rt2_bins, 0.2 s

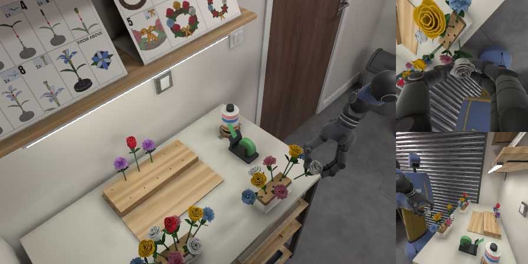R 612 -281 230, -3 51 -86, -64 -67 -38, 39, tips 0 -31 176, 15 30 178, -15 30 178. Base. Camera 176 380 1156, 62 -31 -72, -50 -86 -6

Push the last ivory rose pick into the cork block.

0 140 147 115 125 134 136 214 128 128 128 128 128 128 128 128 128 128 128 128
